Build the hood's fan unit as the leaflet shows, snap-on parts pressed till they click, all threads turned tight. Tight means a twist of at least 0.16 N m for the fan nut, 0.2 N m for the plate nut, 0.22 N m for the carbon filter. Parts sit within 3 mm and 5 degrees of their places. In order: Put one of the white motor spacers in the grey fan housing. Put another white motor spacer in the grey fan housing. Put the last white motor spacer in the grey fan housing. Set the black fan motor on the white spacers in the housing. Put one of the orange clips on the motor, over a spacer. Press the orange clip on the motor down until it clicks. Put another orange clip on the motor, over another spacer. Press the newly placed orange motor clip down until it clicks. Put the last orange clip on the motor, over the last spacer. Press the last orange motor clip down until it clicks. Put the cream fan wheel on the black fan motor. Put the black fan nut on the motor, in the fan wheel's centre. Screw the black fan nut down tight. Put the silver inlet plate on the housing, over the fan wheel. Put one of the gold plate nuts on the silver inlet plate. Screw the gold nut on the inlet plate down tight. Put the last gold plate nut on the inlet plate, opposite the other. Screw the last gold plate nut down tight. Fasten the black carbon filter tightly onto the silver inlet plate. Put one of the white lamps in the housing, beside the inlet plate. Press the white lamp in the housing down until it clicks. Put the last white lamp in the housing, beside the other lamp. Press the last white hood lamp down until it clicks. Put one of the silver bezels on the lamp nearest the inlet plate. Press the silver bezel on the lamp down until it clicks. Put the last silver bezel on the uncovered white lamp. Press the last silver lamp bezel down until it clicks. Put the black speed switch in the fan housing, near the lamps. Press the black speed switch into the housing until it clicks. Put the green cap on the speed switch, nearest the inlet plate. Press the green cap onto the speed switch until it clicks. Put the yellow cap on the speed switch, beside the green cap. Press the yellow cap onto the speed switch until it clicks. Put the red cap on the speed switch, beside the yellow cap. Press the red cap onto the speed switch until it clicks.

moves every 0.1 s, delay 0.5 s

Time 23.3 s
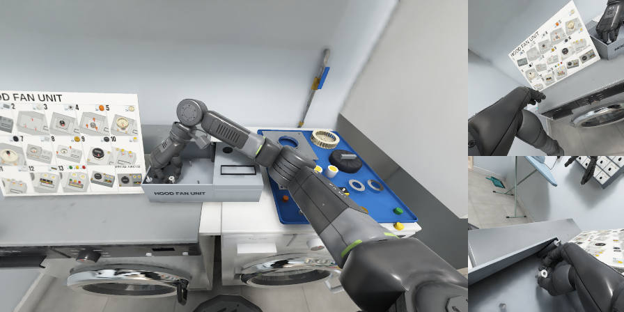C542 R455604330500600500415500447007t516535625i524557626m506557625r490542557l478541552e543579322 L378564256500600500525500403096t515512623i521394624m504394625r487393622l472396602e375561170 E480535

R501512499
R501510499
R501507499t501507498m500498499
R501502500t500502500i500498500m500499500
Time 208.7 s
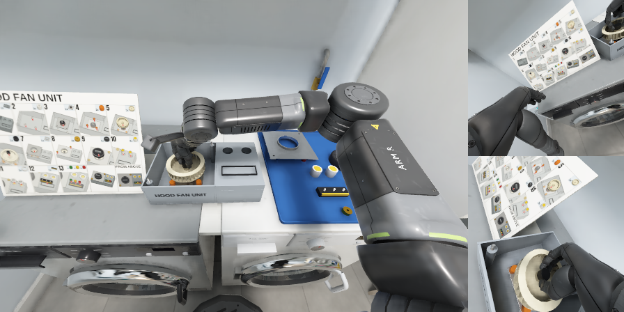C542 R466594339500600500437500578017t511530624i524561625m506563626r490543556l478541551e561539323 L378564256500600500525500403096t515512623i521394624m504394625r487393622l472396602e375561170 E480535

R503498500500508500500t506526490i498489496m500486494
R503498500500509500500t505527489m500485493
R503498500500509499500t504527489i498489496m500484493
R503498500500509499500
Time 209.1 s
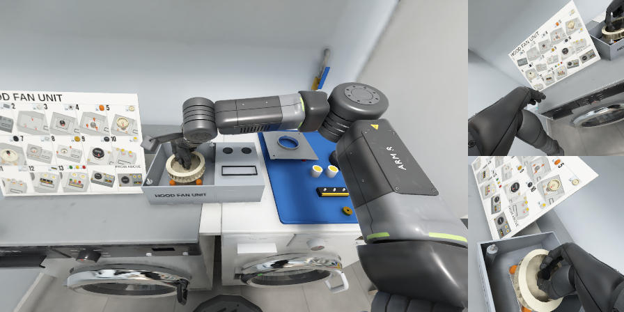C542 R466594339500600500438500578016t516531624i524560625m505563625r490543556l478541551e561539323 L378564256500600500525500403096t515512623i521394624m504394625r487393622l472396602e375561170 E480535

R503498500500508500500
R503498500500508500500
R503498500500509500500t505526490i498490497
R503498500500509499500t506525491i498491497
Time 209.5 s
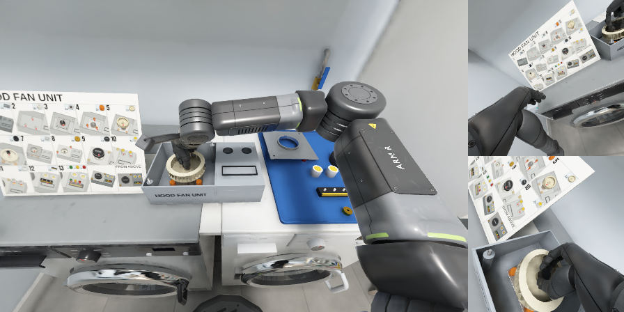C542 R466594338500600500446500584016t516532624i524560625m507564625r490543556l478541551e559539323 L378564256500600500525500403096t515512623i521394624m504394625r487393622l472396602e375561170 E480535

hold
Rt507522492i497493497m498485494
Rt507520492i498494497m498486494
Rt507519494i498495498m498487495
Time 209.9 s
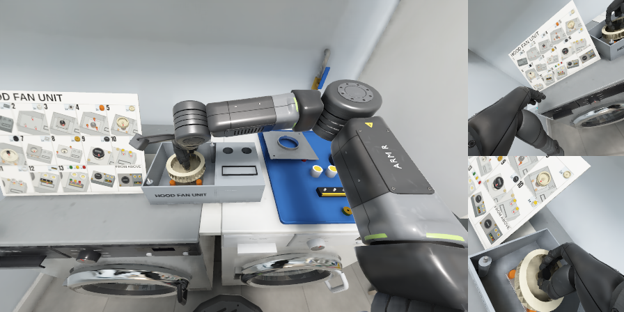C542 R465594338500600500456500590016t514531624i524559625m508565626r490543556l478541551e557538323 L378564256500600500525500403096t515512623i521394624m504394625r487393622l472396602e375561170 E480535

Rt507519493i498494498m498485493
R503497501t504510497i499497499m499492497
R503496501t499500500i500499500m501500500
R504495500t499499500i500501500m501501500
R503495500t499499500i500501500m500502500
Rt500499499i500501499
Rt500498500i499500499m500502500
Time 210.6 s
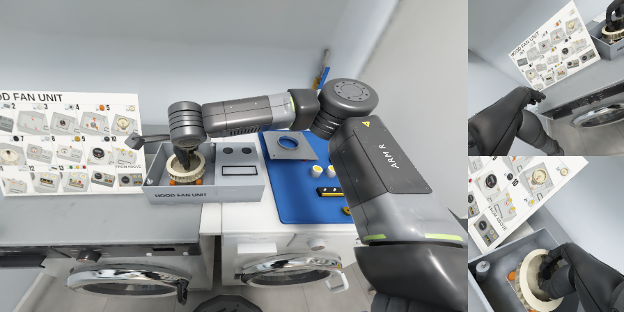C542 R465594338500600500459500591016t515531624i524560625m507565626r490543556l478541551e555538323 L378564256500600500525500403096t515512623i521394624m504394625r487393622l472396602e376561170 E480535

Rt500497500i499503500m500502500r500498503l500500502
Ri499504500m499501499r500497504l500499503
Ri499504500r500498506l501498506
R501498499i500502500
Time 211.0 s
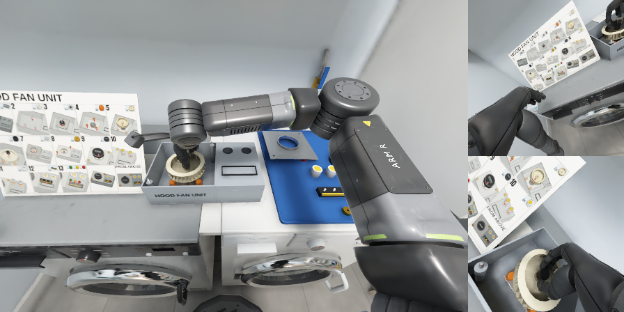C542 R466593339500600500459500591023t514528624i525564626m507567626r490543556l478541551e555537323 L378564256500600500525500403096t515512623i521394624m504394625r487393622l472396602e375561170 E480535

R501493499t501500500l500500503
R501486499r500500502l500500502e500489497
R501477499r500500502l500500502
R501472499r500500502
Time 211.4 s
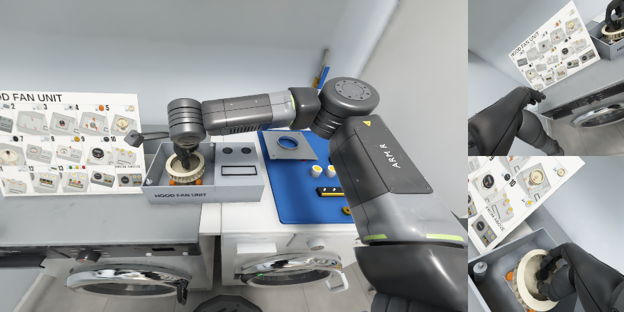C542 R466593339501600500459500591028t514525624i524568625m507569625r490540560l478540555e555537323 L378564256500600500525500403096t515512623i521394624m504394625r487393622l472396602e375561170 E480535

R501474500r500500502
R501480500
R501490500
hold
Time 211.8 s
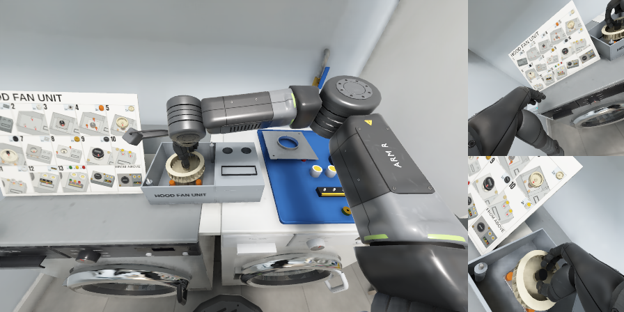C542 R466590339501600500459500591029t515525624i524569625m506569625r490540563l478540558e555534322 L378564256500600500525500403096t515512623i521394624m504394625r487393622l472396602e375561170 E480535

hold
R502499499 B500500499
B501503490
B502509474
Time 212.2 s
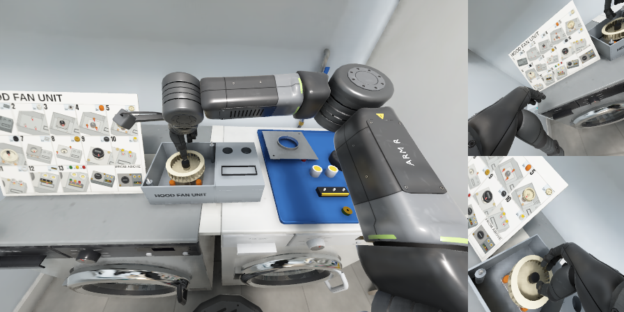C542 R466581339501600500459500591029t515525624i524569625m506569625r490540566l478540559e555531321 L378564256500600500525500403096t515512623i521394624m504394625r487393622l472396602e375561170 E480535

B504516456
B506521442
B507524434
B507524433
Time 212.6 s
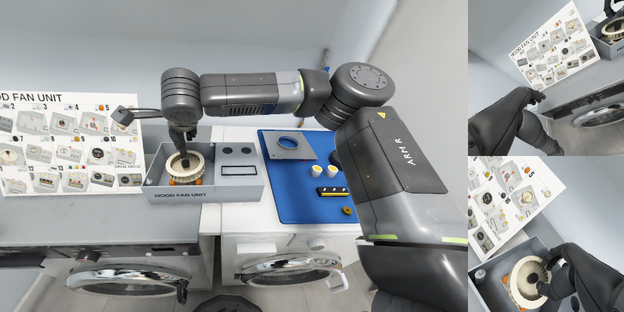C542 R466581338501600500459500591029t515525624i524569625m506569625r490540566l478540559e555531321 L378564256500600500525500403096t515512623i521394624m504394625r487393622l472396602e375561170 E480535

B506522438
B505517449
B504512464
B502506482
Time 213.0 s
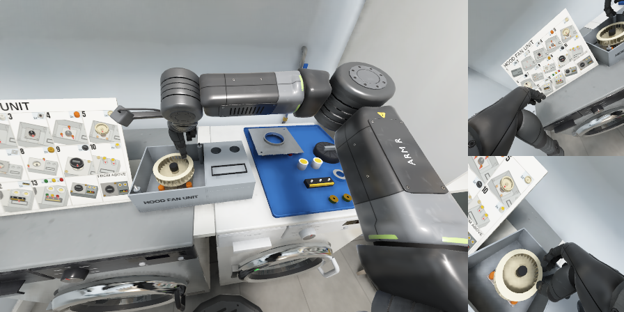C542 R466581338501600500459500591029t515525624i524569625m506569625r490540566l478540559e555531321 L378564256500600500525500403096t515512623i521394624m504394625r487393622l472396602e375562170 E480535

hold
hold
hold
R500499500
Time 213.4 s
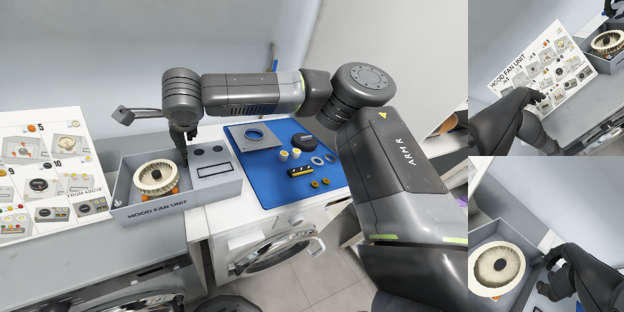C542 R466581339501600500459500591029t515525624i524569625m506569625r490540566l478540559e556531321 L379564256500600500525500403096t515512623i521394624m504394625r487393622l472396602e376561170 E480535

hold
hold
hold
hold
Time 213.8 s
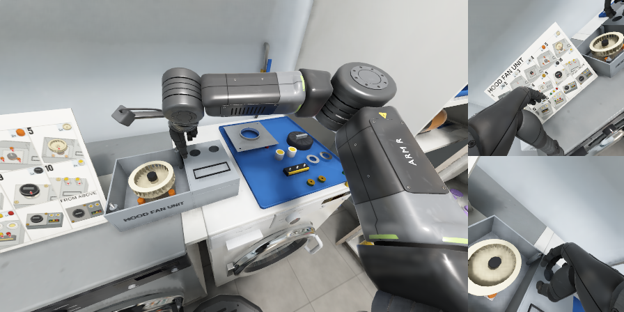C542 R466581338500600500459500591029t515525624i524569625m506569625r490540566l478540559e555531321 L378564256500600500525500403096t515512623i521394624m504394625r487393622l472396602e375561170 E480535

R502493500
R503488501t500496500i500503500m500503500
R507489506500499500500t500491500i500509500m500509500
R512495512500498500500t500486500i500514500m500514500
R521502522500497500500t500483500i500516500m500516500
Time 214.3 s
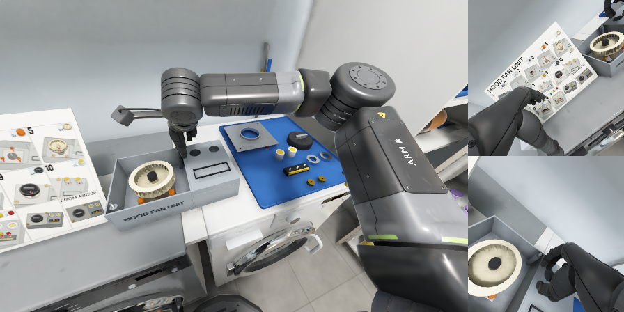C542 R466581339501600500459500591029t515525624i524569625m506569625r490540566l478540559e555531321 L378564256500600500525500403096t515512623i521394624m504394625r487393622l472396602e375561170 E480535

R529506530500496500500t500482500i500517500m500517500
R536509538500494501500t500482500i500516500m500517500e535514500
R539510542500494501500t500483499i500516499m500517500e537515498
R541510544501494501500t500488499i500511499m500512500e534516497
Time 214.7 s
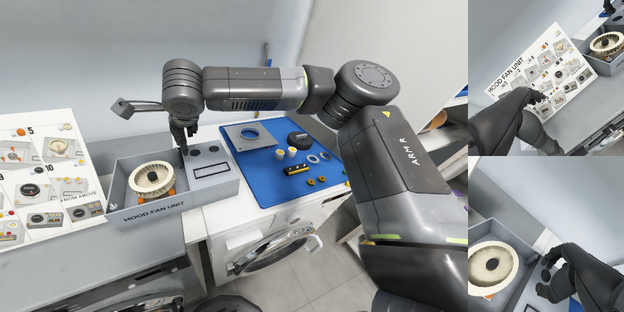C542 R468578341501600500458500591046t515517624i524578625m506578625r490540566l478540559e558530321 L378564256500600500525500403096t515512623i521394624m504394625r487393622l472396602e375561170 E480535

R541511543500494500500i500506499e530518497
R541510544500493500500e527516496
R541511544500493500500e523516496
R541510544501494500500e519514496
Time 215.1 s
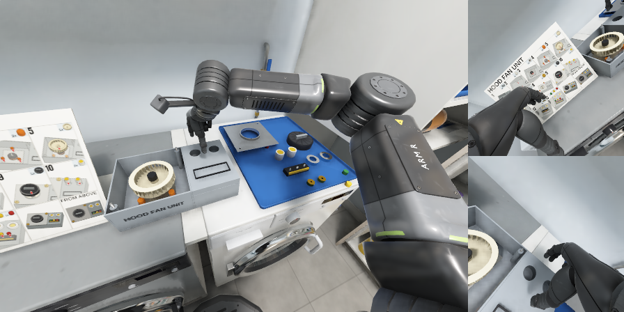C542 R480581354500600500452500588092t515493624i524600625m506600626r490540566l478540559e570536321 L378564256500600500525500403096t515512623i521394624m504394625r487393622l472396602e375561170 E480535

R541510543501494500500e516514496
R541510543501494501500e511514498
R540510543500494501500e505514500
R539511542500494500500e499513502
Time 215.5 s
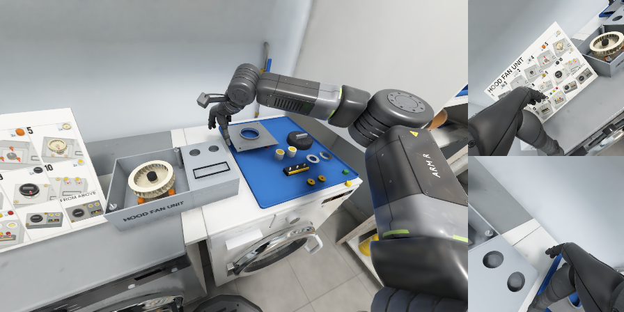C542 R495585371500600500444501583096t515487623i524606624m507606625r490540566l478540559e581542319 L378564255500600500525500403096t515512623i521394624m504394625r487393622l472396602e375561170 E480535

R536509539501494500500
R530508531501495500500
R522506522501496500500
R513506512
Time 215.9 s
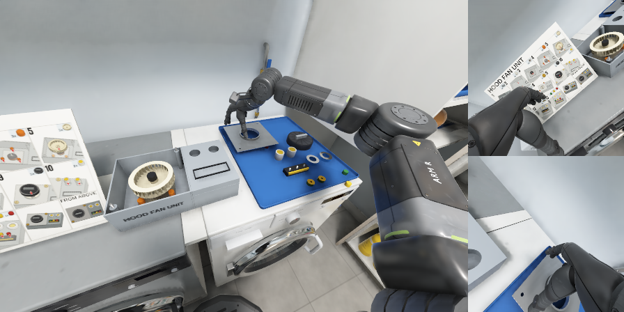C542 R511590388500600500438500578096t515487623i524606624m507606625r490540566l478540559e585547319 L378564256500600500525500403096t515512623i521394624m504394625r487393622l472396602e375562170 E480535

R506506506
R502505501
R501503500
hold
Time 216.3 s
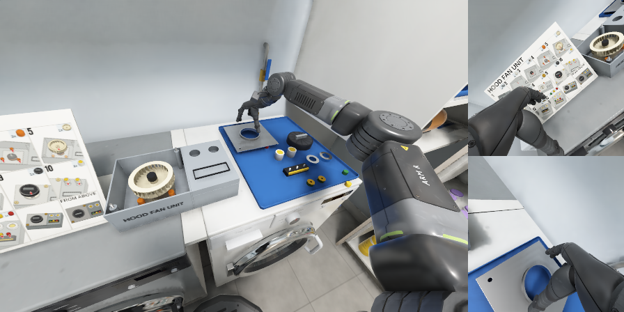C542 R522594401500600500433500574096t515487623i524606624m507606625r490540566l478540559e582552320 L378564256500600500525500403096t515512623i521394624m504394625r487393622l472396602e375562169 E480535

hold
hold
R501499499
hold
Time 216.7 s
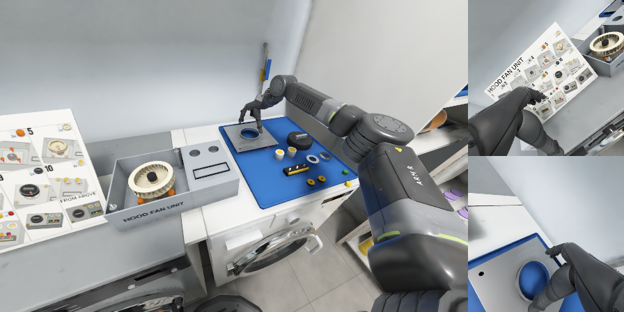C542 R524596403500600500432500573096t515487623i524606624m507606625r490540566l478540559e582553320 L378564256500600500525500403096t515512623i521394624m504394625r487393622l472396602e375562170 E480535

R501503499
R501509499
R501514499
R502517500
R502516500
R501513499
R500507499
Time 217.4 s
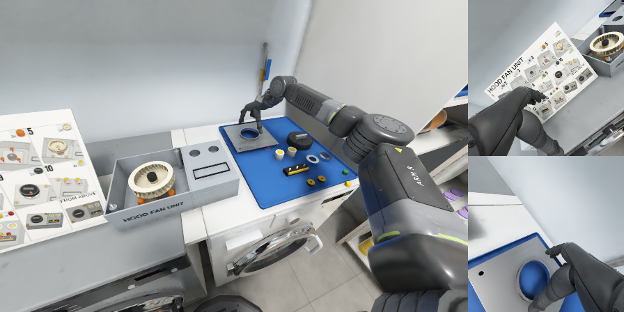C542 R524598403500600500432500573096t515487623i524606624m507606625r490540566l478540559e582554320 L378564256500600500525500403096t515512623i521394624m504394625r487393622l472396602e375562170 E480535

R501503499
hold
hold
Rt500509502i500495501m500495500
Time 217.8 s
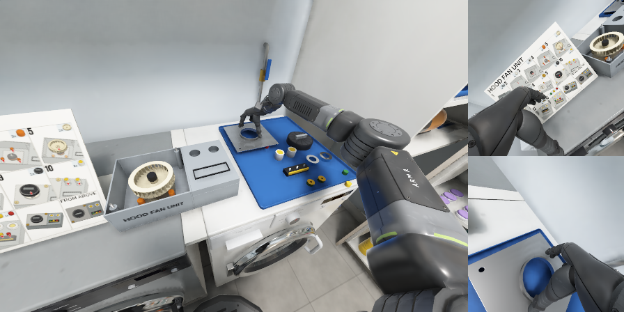C542 R524604403500600500432500573096t515487623i524606624m507606625r490540566l478540559e583557320 L378564256500600500525500403096t515512623i521394624m504394625r487393622l472396602e375562170 E480535

hold
Ri500495501m500495500
Rt500499500i500494500m500495500
Ri500499500m499500500
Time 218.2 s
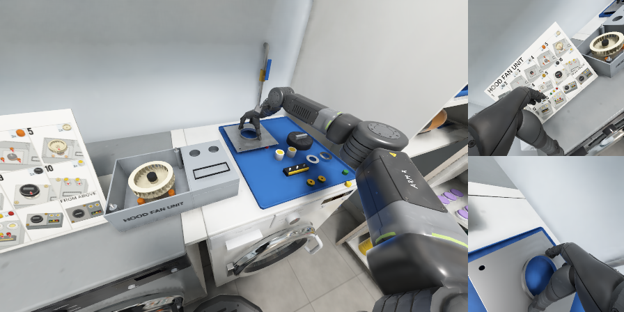C542 R524605403500600500432500573096t515487623i524606624m507606625r490540566l478540559e583558320 L378564256500600500525500403096t515512623i521394624m504394625r487393622l472396602e375562170 E480535

Rt500510503i499496501m500496500r500500499
Rt500524504i499492502m500490500r500500497l501500498
Rt501531503i499485502m500485500
Ri499484502r500500497l501500497
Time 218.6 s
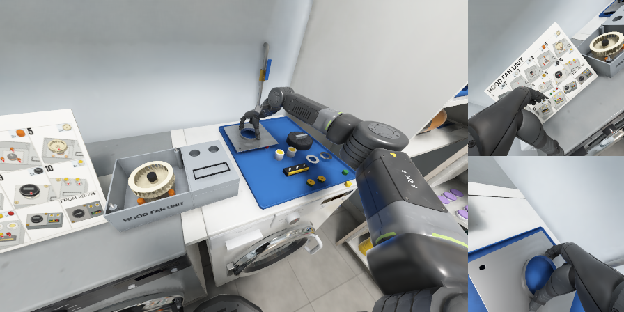C542 R524605403500600500432500573093t515492623i524599625m506600625r490540566l478540559e583558320 L378564256500600500525500403096t515512623i521394624m504394625r487393622l472396602e375562170 E480535

Ri499483502m500484500r500500497
Rt501529502l500500498
Rm500485500r500500497l500500498
hold
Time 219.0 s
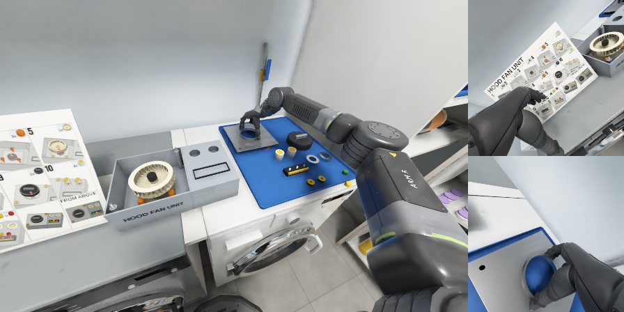C542 R524605403500600500432500573090t515495625i524600625m506600625r490540563l479540558e583558320 L378564256500600500525500403096t515512623i521394624m504394625r487393622l472396602e375562170 E480535

R500498499r500501497l500501498
R500490499
R500479499r500501498l500501498e499488500
R499465498
R497457495
R491458489t501529502r499501499l500501499
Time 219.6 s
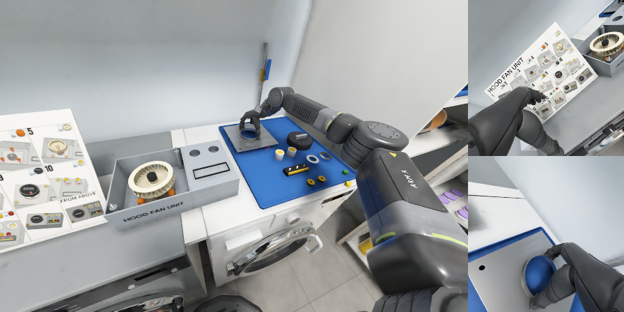C542 R524605403500600500432500573089t515495625i524599626m506599625r490540559l479540554e583558320 L378564256500600500525500403096t515512623i521394624m504394625r487393622l472396602e375562170 E480535

R485465483
R476474475
R469480468e503487497
R462483461499499500500e500487498
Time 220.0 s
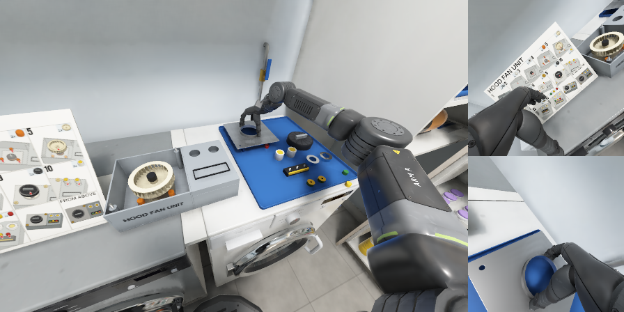C542 R524597402500600500432500574089t515495625i524599626m506599625r490541557l478541552e582552320 L378564256500600500525500403096t515512623i521394624m504394625r487393622l472396602e375562169 E480535

R458484457e496485499
R456484456e492485500
R456485455e489486501
R457488456e486488502
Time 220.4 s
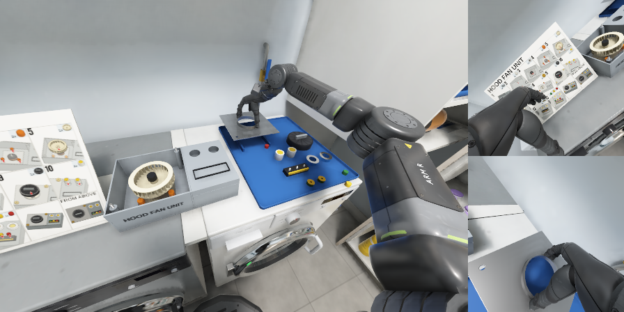C542 R517585395500600500432500574089t515495625i524599626m506599625r490542556l478542551e583547319 L378564256500600500525500403096t515512623i521394624m504394625r487393622l472396602e375562169 E480535

R456490456e482488503
R456492455499499501500e479487503
R457494455e476487503
R457495455e472487503
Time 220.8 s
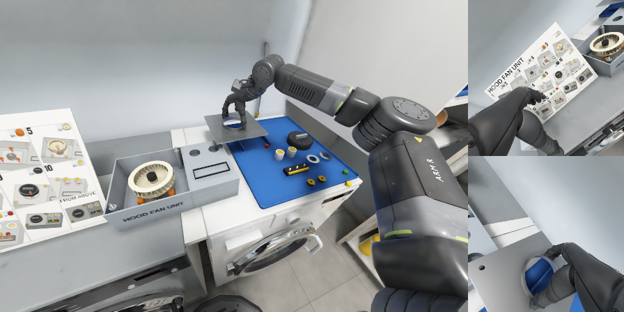C542 R500579379500600500432500573089t515495625i524599626m506599625r490542556l478542551e581541319 L378564256500600500525500403096t515512623i521394624m504394625r487393622l472396602e375562170 E480535

R457497455500499500500e468489503
R456500455e465489502
R456501455e462490501
R457503456e460490499
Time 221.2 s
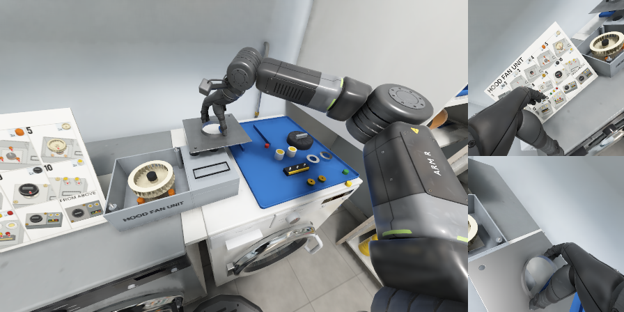C542 R483576362500600499431500573089t515495625i524599626m506599625r490542556l478542551e573536320 L378564255500600500525500403096t515512623i521394624m504394625r487393622l472396602e375561170 E480535

R457502456e459492498
R462503460t500528502r500501500e460493496
R468501466500499501500e466494495
R479506476
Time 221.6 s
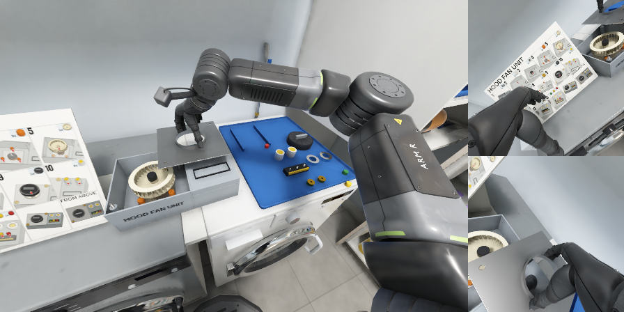C542 R466576345500600499431500572089t515495625i524599626m506599625r490542556l478542551e560532321 L378564256500600500525500403096t515512623i521394624m504394625r487393622l472396602e375562170 E480535

R487506486
R495507494
R499508497
R501506499
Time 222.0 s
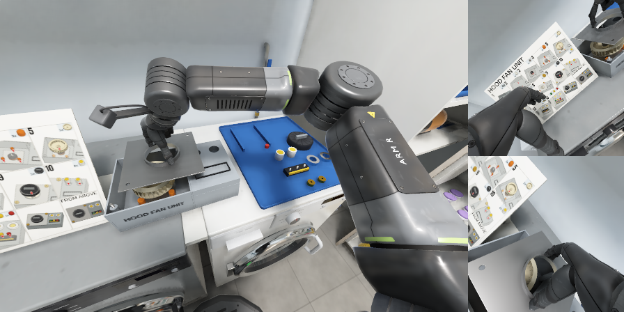C542 R450578330500600500431500572089t515495625i524599626m506599625r490542556l478542551e545530320 L378564256500600500525500403096t515512623i521394624m504394625r487393622l472396602e375562170 E480535

R501503499
R501500500
hold
hold
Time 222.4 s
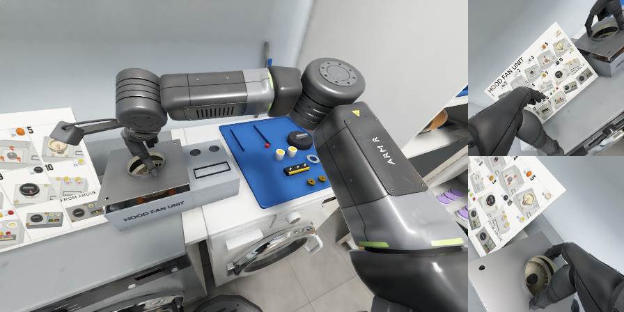C542 R444581324499600499430500572089t515495625i524599626m506599626r490543556l478542551e541530320 L378564256500600500525500403096t515512623i521394624m504394625r487393622l472396602e375561170 E480535

hold
hold
hold
R503499500
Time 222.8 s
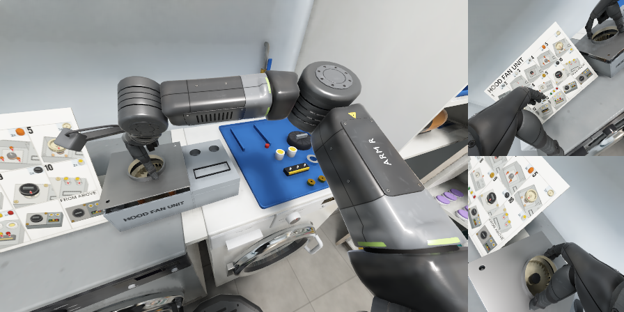C542 R444583324499600499430500571089t515495625i524599626m506599626r490543556l478542551e541531320 L378564256500600500525500403096t515512623i521394624m504394625r487393622l472396602e375561170 E480535

R504500500499501501500
R504503500
R503503499
R502502499
hold
R501499500
hold
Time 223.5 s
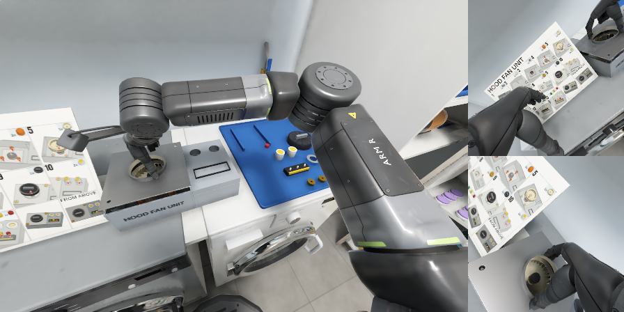C542 R445583324499600499431500572089t515495625i524599626m506599625r490543556l478542551e542532320 L378564256500600500525500403096t515512623i521394624m504394625r487393622l472396602e375561170 E480535

Rt501527502i498484502
R501500499
R501504499
R502506499
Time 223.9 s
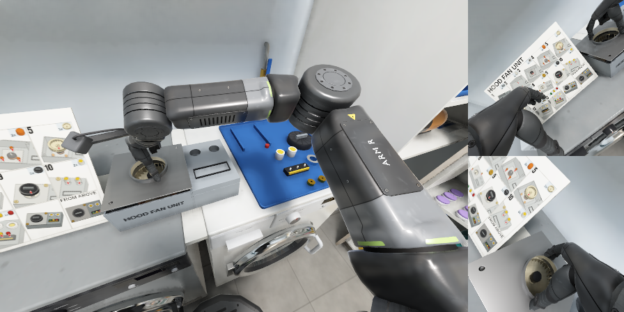C542 R445585324498600498431500572089t514495625i524598626m506599626r490543556l478542551e542532320 L378564256500600500525500403096t515512623i521394624m504394625r487393622l472396602e375561170 E480535

R502505500
R502502500
hold
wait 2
R502499500t501514502i499492501m500493500
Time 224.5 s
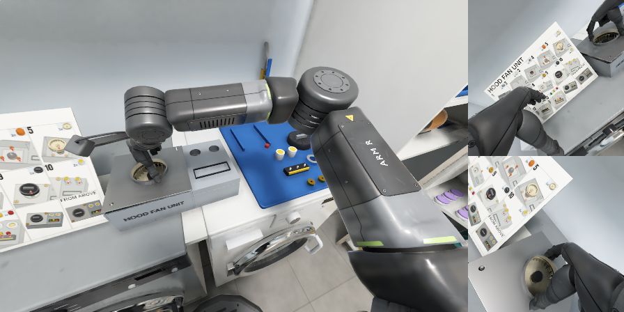C542 R445587324498600498431500572089t515494625i524598626m506598626r490543556l478542551e542534321 L378564256500600500525500403096t515512623i521394624m504394625r487393622l472396602e375561170 E480535

Rt500499500i499500500m500499500
R501498499i500501500m500501500
Rt500499500i500502500m500502500
R501498499t500499500i500502500m500502500
Rt500498499i500502500m500503500
Rt500497499i500504499m500505500r500499502l501498502
Rt500497499r500498506l500499503
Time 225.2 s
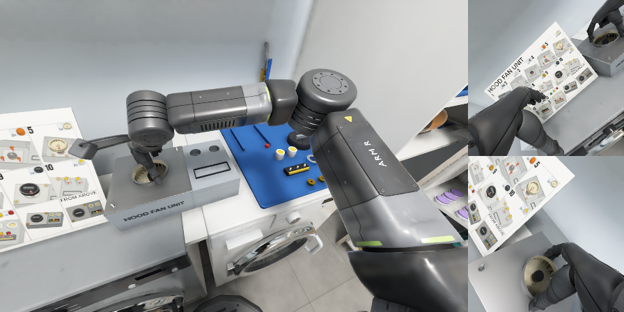C542 R445587325498600499431500572093t515492624i524600625m506599626r490543556l478542551e542534321 L378564256500600500525500403096t515512623i521394624m504394625r487393622l472396602e375561170 E480535

Rr500500505l501498505
Ri500501500m500501500r500499503l500499504
Rt500499500r500500502
Rr500500502l500500502
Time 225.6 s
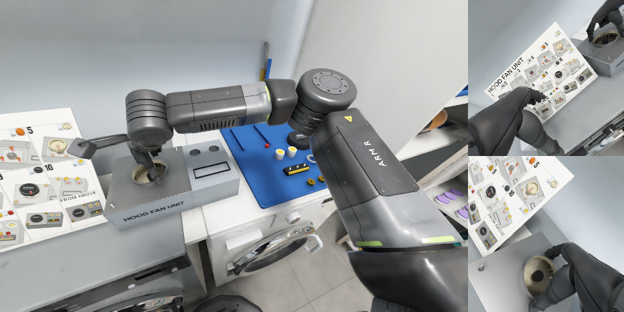C542 R445587324498600498431500572096t515490624i524603625m506603626r490542557l478541552e542534321 L378564256500600500525500403096t515512623i521394624m504394625r487393622l472396602e375561170 E480535

R502497500r500500502
R502491500r500500502l501500502
R505486500500499500500t500503501i500496501m500497500r500499503
R510487500t500509502i500490501m500491500r500499502e509491498
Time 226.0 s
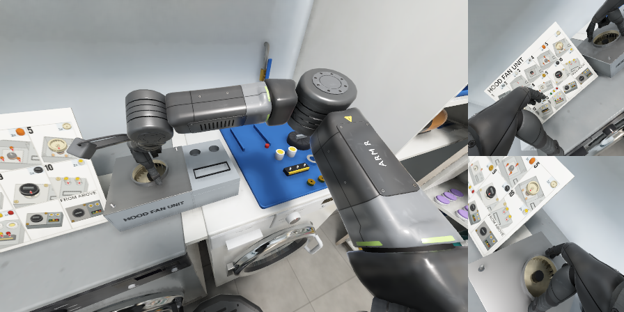C542 R445587324498600498431500572096t515488623i524605625m506606626r490541563l478539557e542534321 L378564256500600500525500403096t515512623i521394624m504394625r487393622l472396602e375561170 E480535

R519490501500498500500t500512501i500490500m500489500
R532494502500497500500t500512500i500493499m500489500
R543495504500495500500t500510500i500492499m500489500
R553495505500494500500t500510500i500489500m500488500
R558494505500493500500t500512500i500489500m500488500e558505496
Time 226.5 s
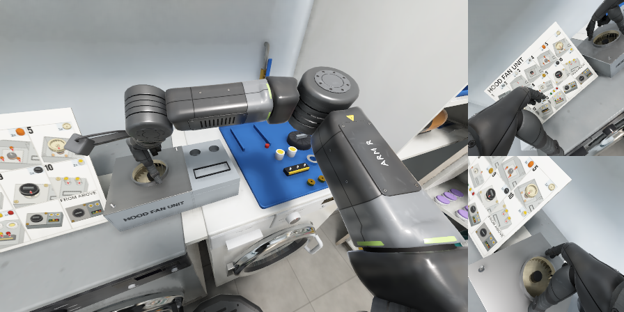C542 R446584325498600498430500572096t515490624i524600626m506604626r490540566l479539559e544532321 L378564256500600500525500403096t515512623i521394624m504394625r487393622l472396602e375561170 E480535

R560494505500493500500t500510500i500489500m500488500e561505491
R560495505500494499500t500510500i500488500m500488500e562506487
R560496505500494499500t500509500i500495500m500494500
R560498505500493499500t500500499
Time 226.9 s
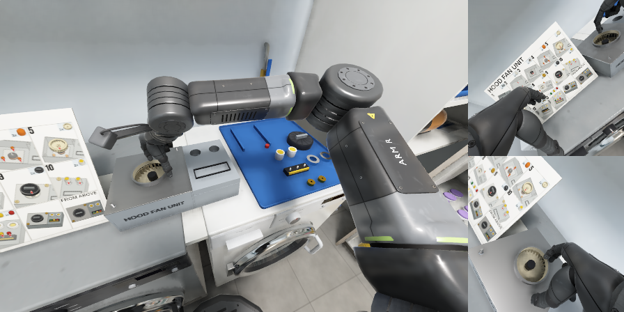C542 R458582326499600499427500568069t515505625i524588626m506589626r490540566l479539559e559533321 L378564256500600500525500403096t515512623i521394624m504394625r487393622l472396602e375561170 E480535

R561501505500493499500t501507499i499494499m500494499r500500499
R560502506500493500500t500502500i500497500m500498500r500501500
R560504506500494500500t500506499i500496499m500496499r500500499
R560506506500494500500t499500500i500501500m500501500r500500501e548520464
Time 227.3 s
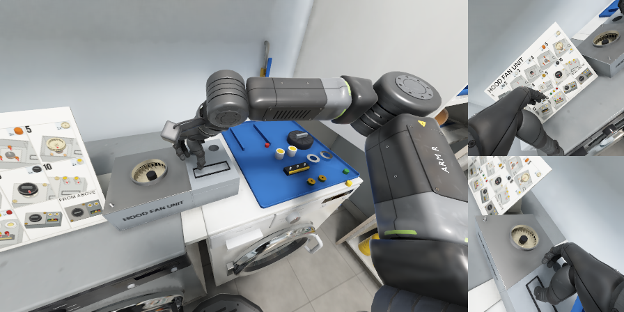C543 R481580327499600499421500562041t515518625i524573626m506573626r490540566l479539559e583535317 L378563255500600500525500403096t515512623i521394624m504394625r487393622l472396602e375561170 E480535

R559508505500494499500i500501500e543519462
R558510505500493499500t500499501e539519461
R558513506500493499500e534519460
R557513507500493500500
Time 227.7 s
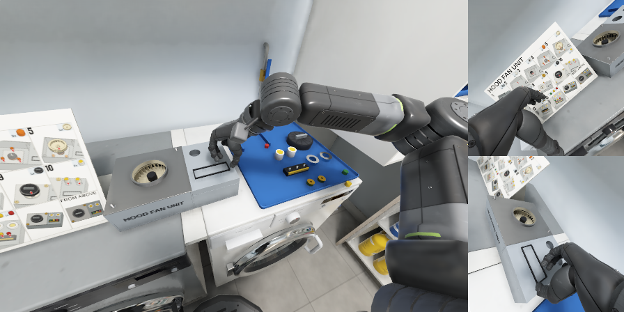C542 R503581330499600499416499554032t515523624i523569625m506569625r490540566l479539559e605544306 L378564256500600500525500403096t515512623i521394624m504394625r487393622l472396602e375562170 E480535

R557515506500494500500
R557517506500494499500
R557518505500494499500
R555517506500493499500
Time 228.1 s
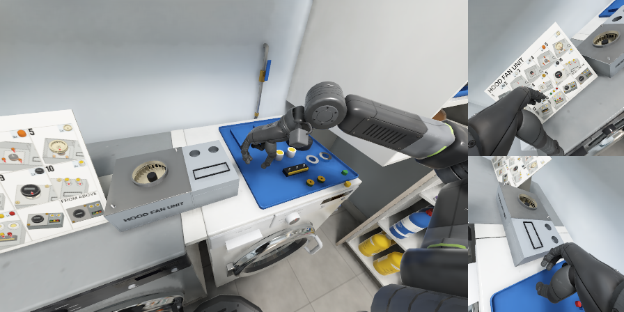C542 R526585332499600499412500547032t515523624i524570625m506570625r490540566l479539559e620552291 L378564256500600500525500403096t515512623i521394624m504394625r487393622l472396602e375562170 E480535

R554517506500494499500
R549516505500494499500e508508478
R539513504500496499500e506507484
R527510503500497500500e504505490
